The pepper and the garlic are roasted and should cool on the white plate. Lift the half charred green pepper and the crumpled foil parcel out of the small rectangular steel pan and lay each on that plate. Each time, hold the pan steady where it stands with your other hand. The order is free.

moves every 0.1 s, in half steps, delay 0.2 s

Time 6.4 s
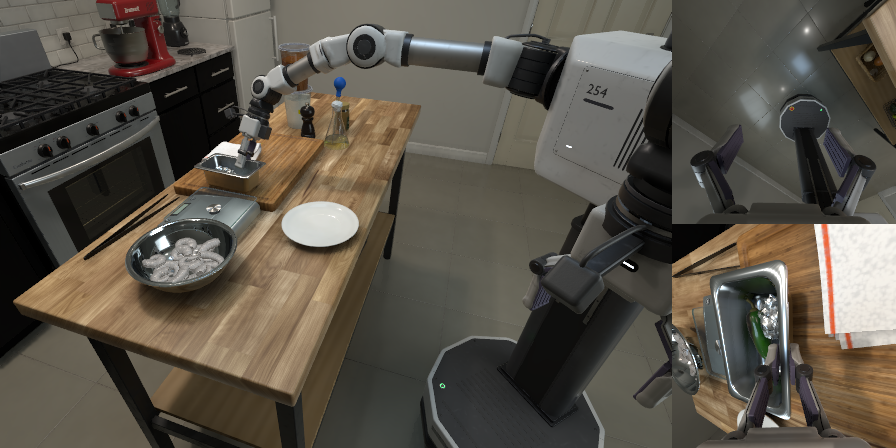C536 R430627501464587465531546583011e519546500 L552569302500600500456500590096e614475332

R541438461 L468540546529500515500
R563454437 L460548552535500517500
R577478420 L458550555536500519500
R584494411 L455550557538500520500
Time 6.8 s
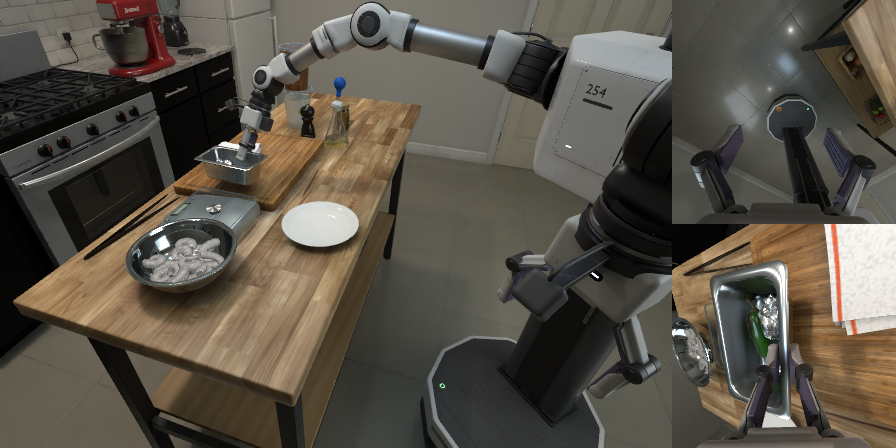C536 R433619497464587466532546583011e522533504 L547575308494599513456486589096e610477331

R584496411 L455548557538500520500
R585498412 L457550559538500522500
R585498412 L457548557538500522500
R585496412 L457548557538500522500
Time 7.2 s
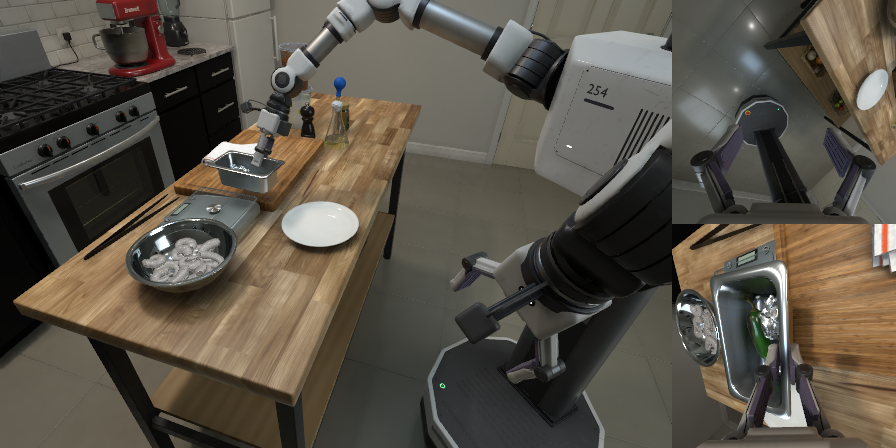C536 R448616480464587466532546583011e529519509 L538585320483591537459460582096e602485327

R583496413 L458548555538500520500
R574498417 L463544551535500519500
R562498423 L466540545533500518500
R554498431 L470534540529498515460
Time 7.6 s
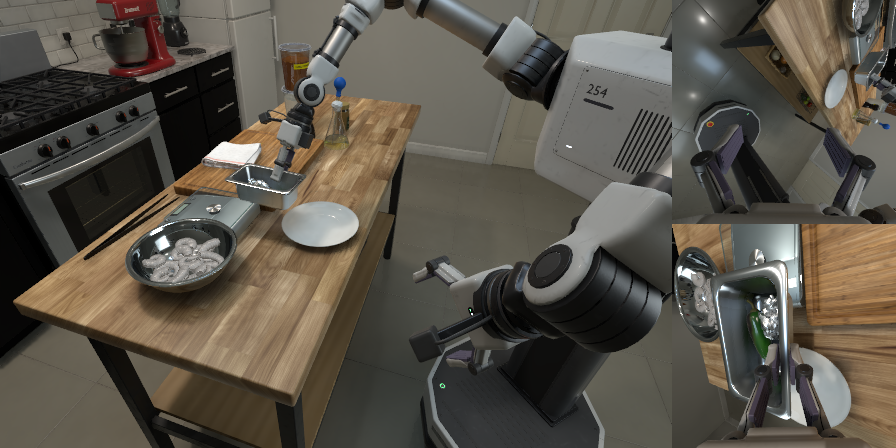C536 R463617462464587466531546583011e531512506 L528595332473577558466436569096e593496325

R545496443 L475528535524498512460
R534496463 L480522530520500511460
R522498485500500502500 L483520529518500511460
L486520525518500511478
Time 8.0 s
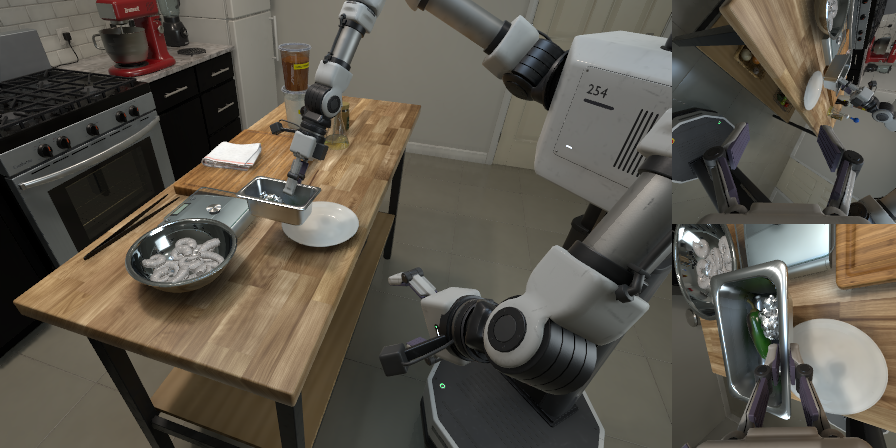C536 R472617447465587465531546583011e529506495 L521603340466561571473421555073e586508324

L492512517
hold
hold
hold
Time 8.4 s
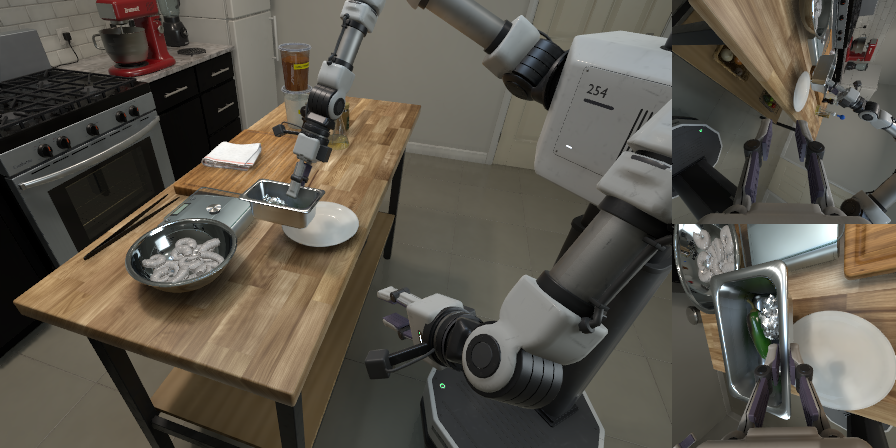C536 R473617445466587464531546583011e529505493 L518607346463551578478414546030e582516324

hold
hold
hold
L504498499
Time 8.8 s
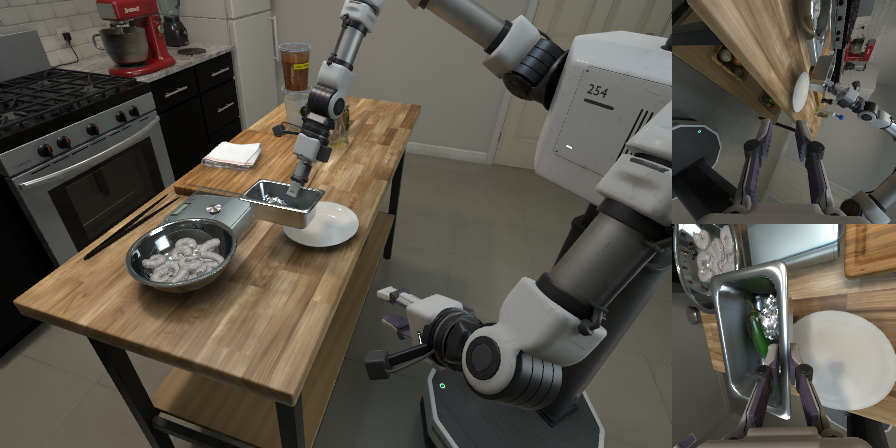C536 R473617445466587465531546583011e529505493 L518607346463551578478414546030e582516324

hold
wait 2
L504496499
hold
R510496500
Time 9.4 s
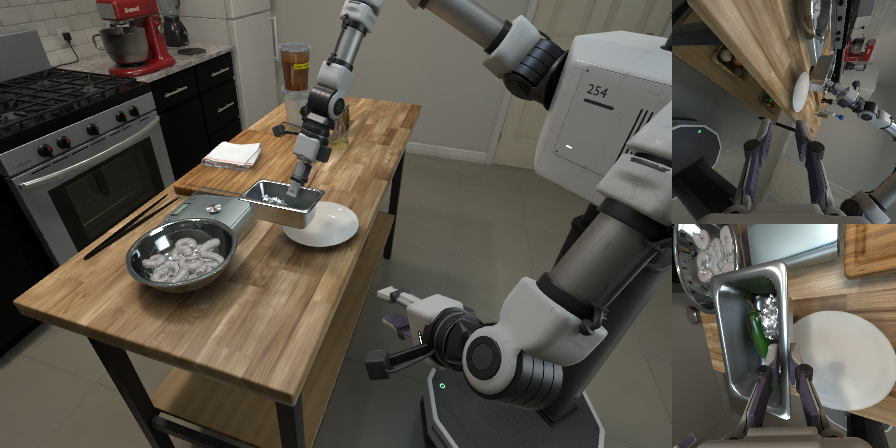C536 R473617445466587465531546583011e529505493 L518607345463551578478414546030e582516324

Re504506501 Le500510500
Re507508504 Le502512500
R509496498e507510504 Le503512503
Re508510502 Le503512503
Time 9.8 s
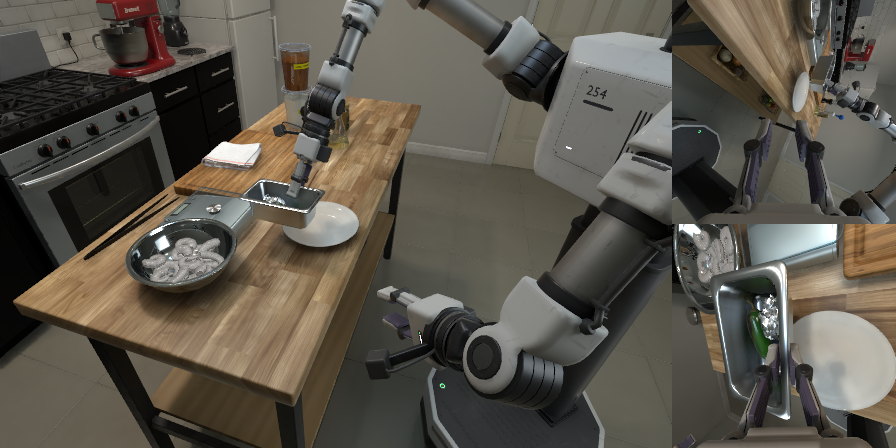C536 R474617445465587465531546583011e529505493 L518606345463551578478414546030e582516324

Re510514502 Le505514503
Re511516507 Le505514503
R508496500e513516507 Le507516504
Re515518508 Le507516504
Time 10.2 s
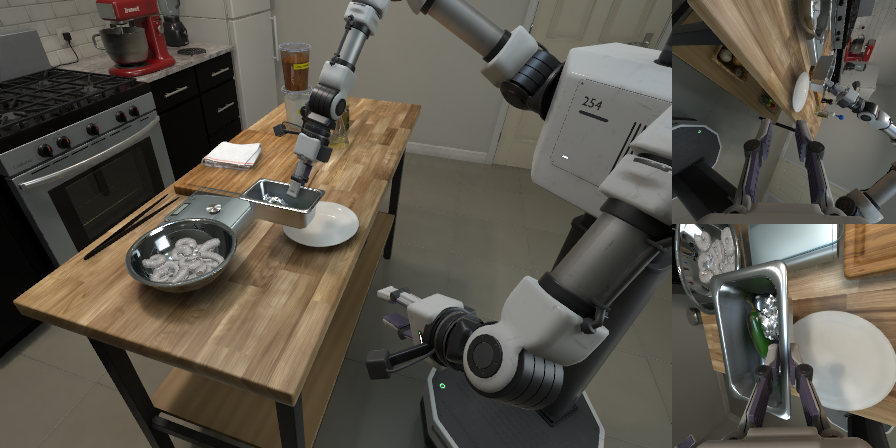C536 R474617445465587465531546583011e532507495 L518606345463551578478414546030e584517324

Re517522508 Le509518504
Re517524508 Le511520505
Re518524509 Le511522505
Re518524509 Le511522507
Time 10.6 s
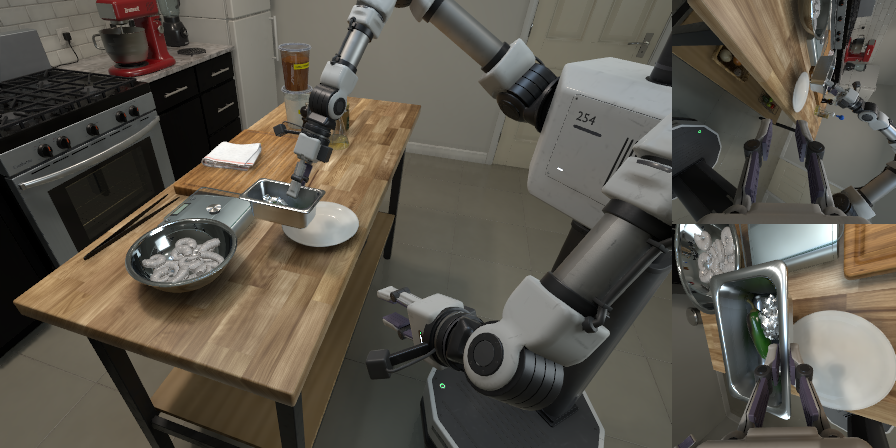C536 R474617445465587465531546583011e535511497 L518606345463551577478414546030e586519326

Re519526507 Le511522507
Re517526506 Le513524505
Re517526504 Le513524505
Re517526504 Le511526505
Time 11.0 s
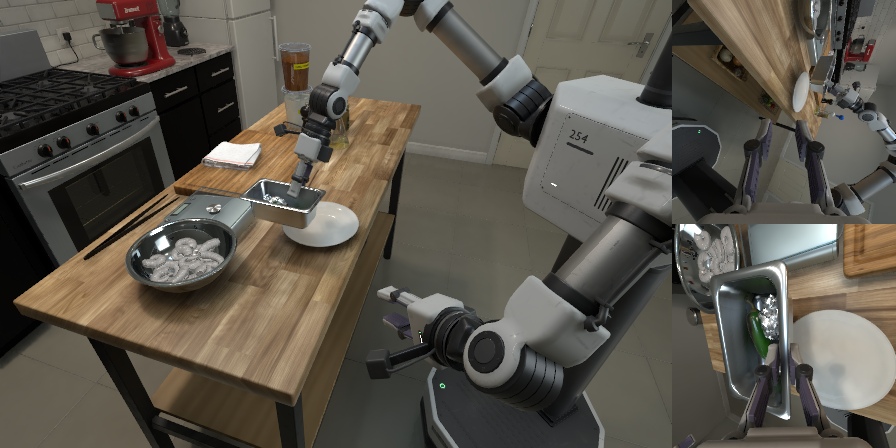C536 R474617445465587465531546583011e539515499 L518606345463551577478414546030e589522327

Re516526502 Le511526505
Re516528502 Le511526505
Re516528500 Le513526505
Re516528500 Le511528505
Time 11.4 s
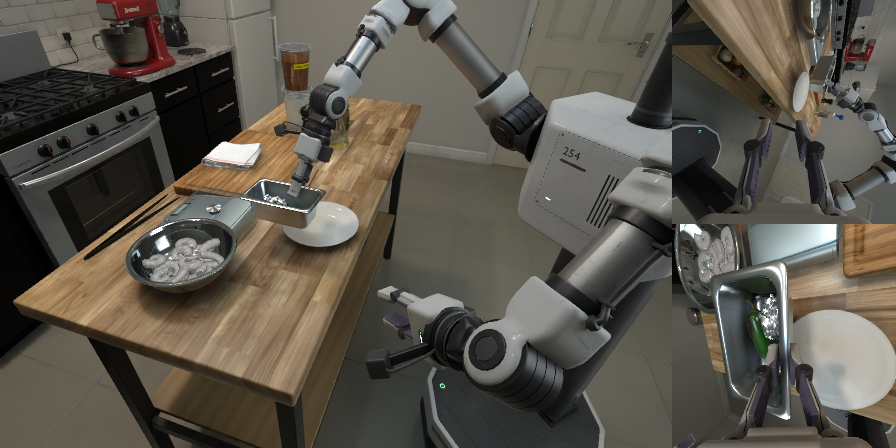C536 R474617445465587465531546583011e544520501 L518606345463551578478414546030e592526329

Re515528499 Le511528505
Re515528498 Le511530505
Re515530498 Le511530505
Re515530498 Le511530505
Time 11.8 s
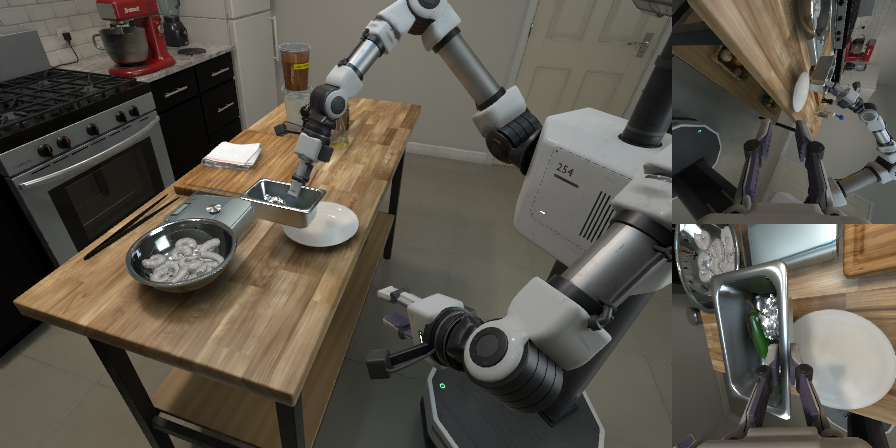C536 R474617445465587465531546583011e548525502 L518606345463551577478414546030e595530330

Re514530495 Le511532505
Re514530495 Le511532505
R502498499e512530495 Le509532504
Re510526494 Le508528502
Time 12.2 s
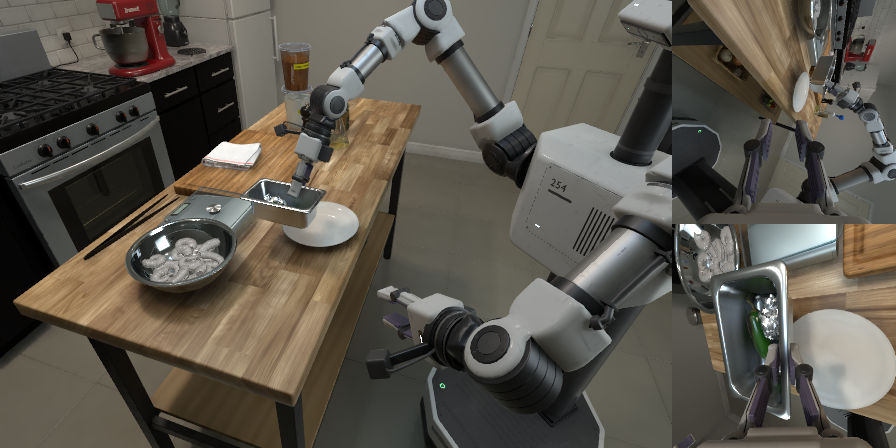C536 R474617445465587465531546583011e552531502 L518606345463551577478414546030e598535332

Re505520495 Le504524501
R504498501e503516497 Le502520500
Re503514497 Le500518500
hold
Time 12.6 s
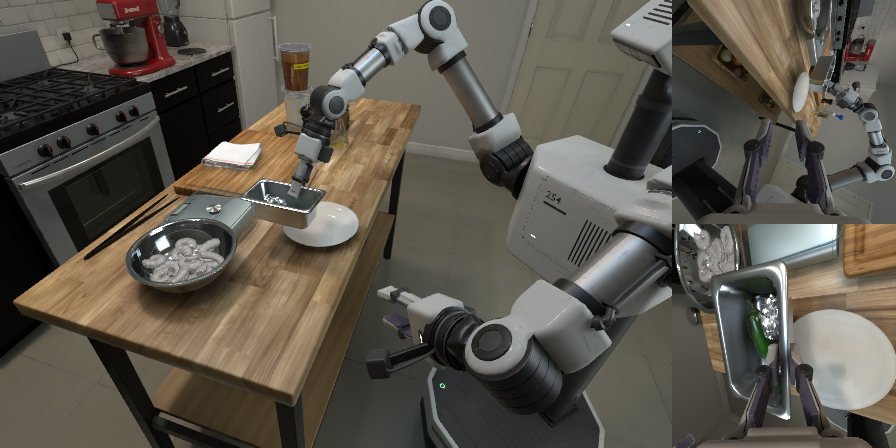C536 R474617445465587465531546583011e555536501 L518606345463551578478414546030e601539333

Re499508496 Le498514500
L502502499
hold
hold
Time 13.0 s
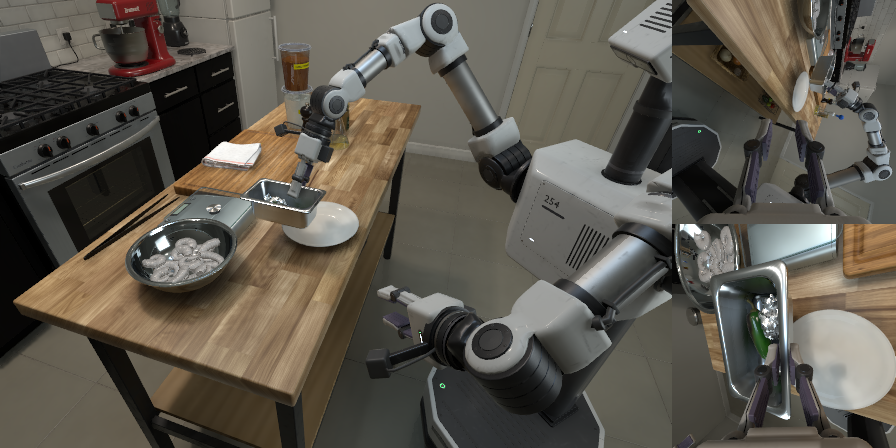C536 R474617445465587465531546583011e556538501 L518606345463551578478414546030e602541333

hold
R508498485 L494506507505502503500
R513500470498504500500 L484514515511506505500
R523500442498506500500 L466528522519510507500
R530502421500508502500 L451538531527514509500
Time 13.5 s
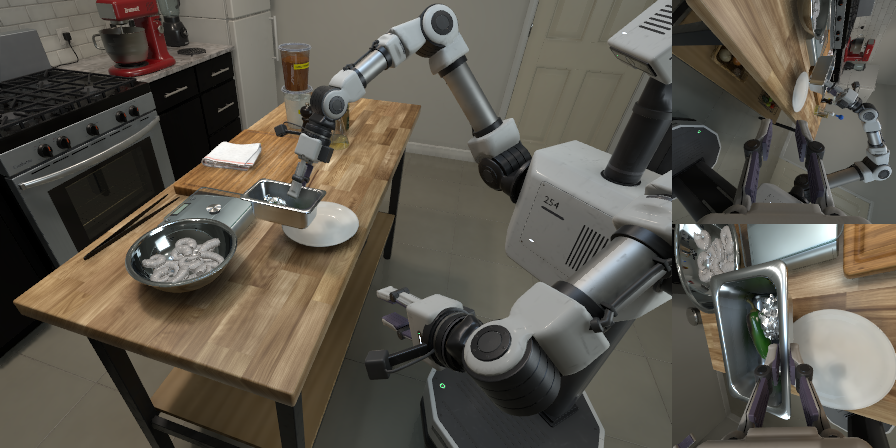C536 R474617445465587465531546583011e556538500 L517607346463550578479413545030e601542333

R535502406500510502500 L441546539532516512500
R536506402498512501500 L438548544534518512500
R534524412498510500500 L439552557534516512500
R528544429496508499500 L442556568530514512500
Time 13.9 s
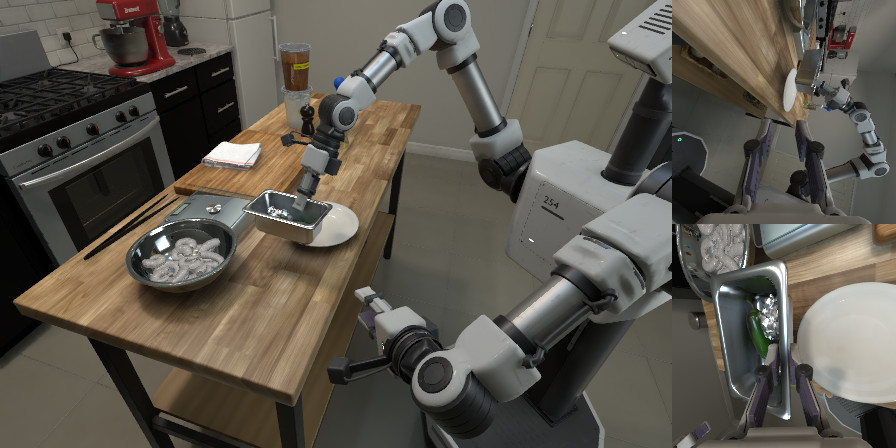C536 R479618430462587468536546581011e558531483 L508614352468535588487406532030e589556332

R520564460 L450556578524510510500
R510570486 L462550581517506508500
R504554501 L477538568509502504500
R503532503 L488524549
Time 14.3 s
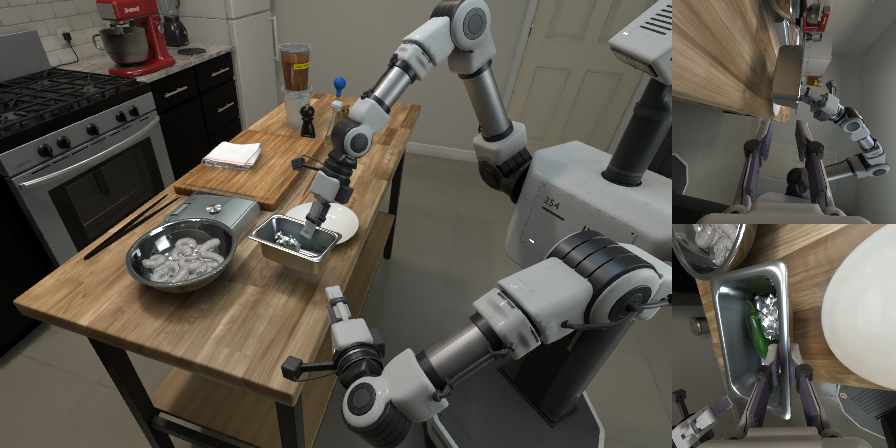C536 R484627415461587470541546579011e559529462 L496625365477515596496401514030e576581335

R506512501 L499510522
L503502505
hold
hold
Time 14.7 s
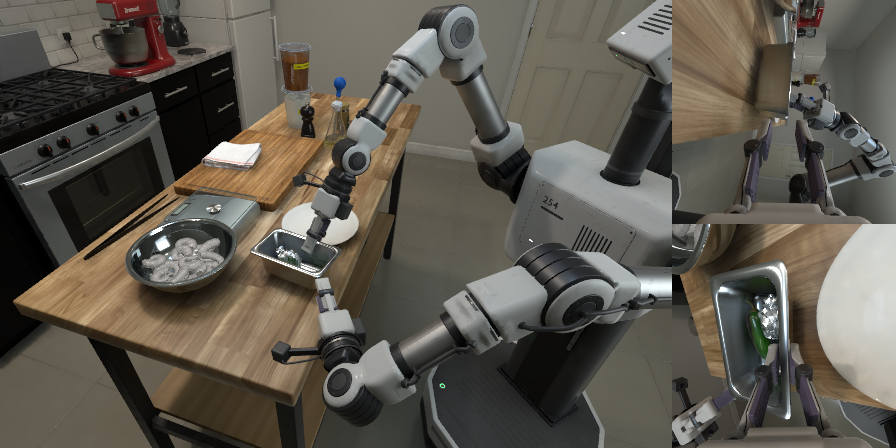C536 R484635415460586469541547578011e555532461 L492631375478510597498401510030e572589340

R500500500500500500500
hold
hold
R502498500
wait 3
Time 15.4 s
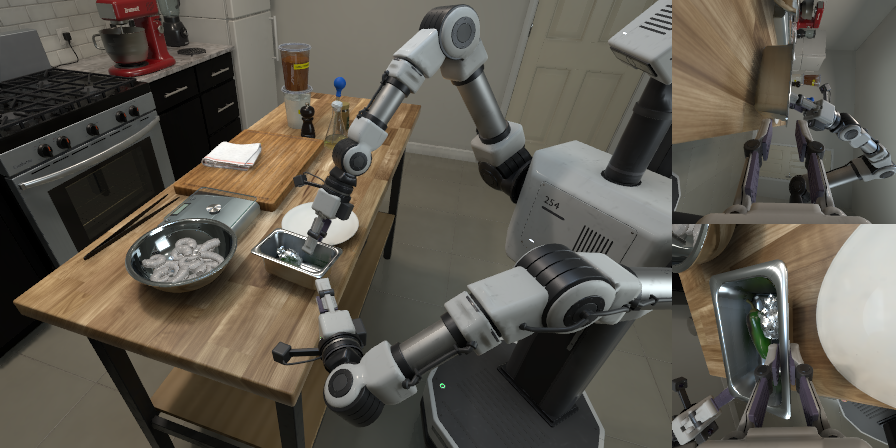C536 R484635415461587469541547578011e555532461 L492631375478510597498401510030e572589340

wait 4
R502498500500500500526 L501498513
L500500525
L497500536
R504496501 L496500542500502500500
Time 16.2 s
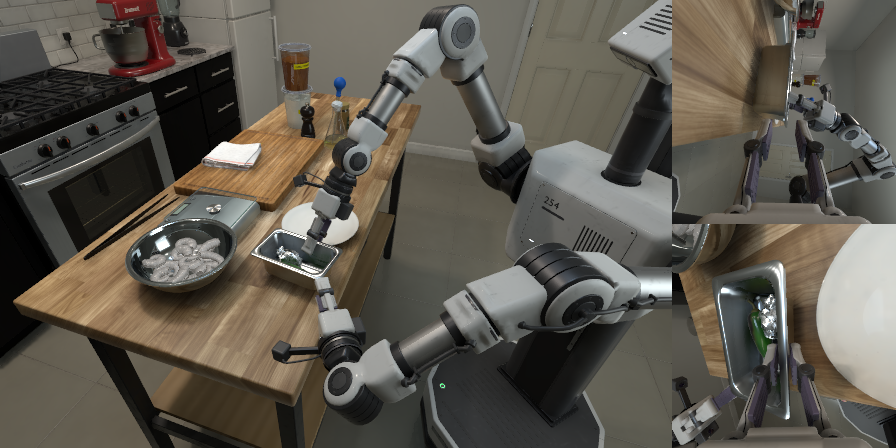C536 R484635415461587469541547579022e555532461 L491631377478510597498401510030e572589340

R507488504 L495500538
R513474507 L497500530
R522452512502500499500 L500498516
R528436513506500493500 L504498507501500502470
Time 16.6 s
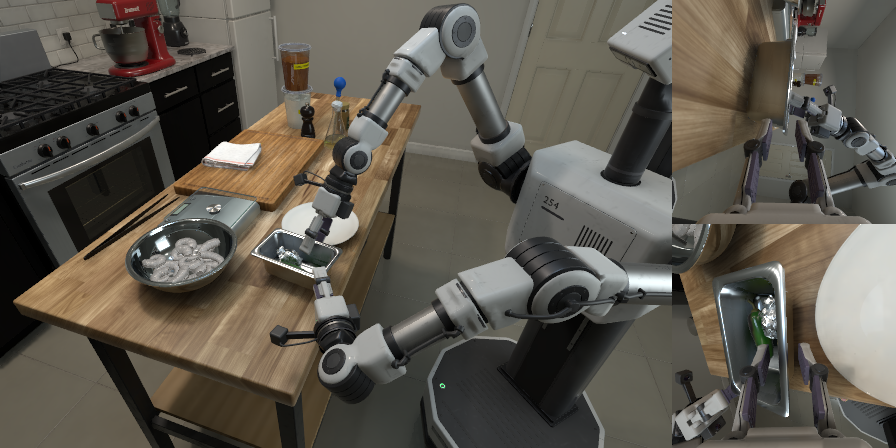C536 R485634416461587469541547578037e555532461 L490632385479511597498401510030e571590345

R521446499510498484500
R505470479516496475500 L504498499500500500500
R492490465520496470500
R487498460520496470500
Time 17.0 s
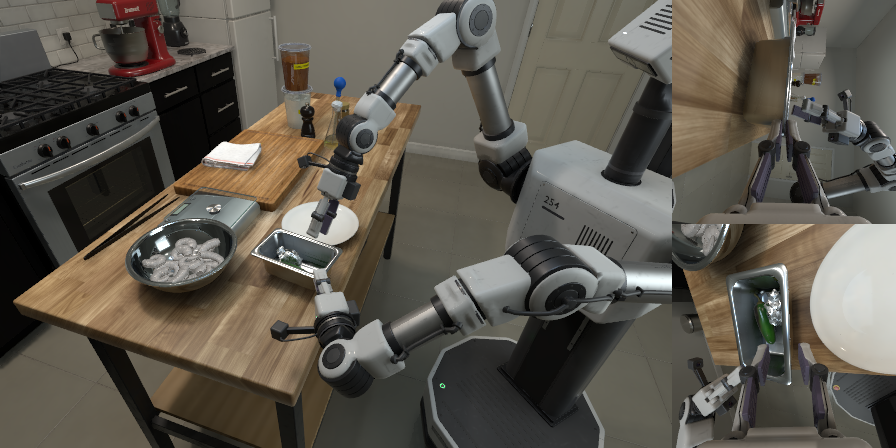C536 R489623417467590473543540581037e562527464 L490631386479510597499400510004e571591346

R489500460520496470500
R493498463520496470500
R492498465517496471500
R492498467516496475500
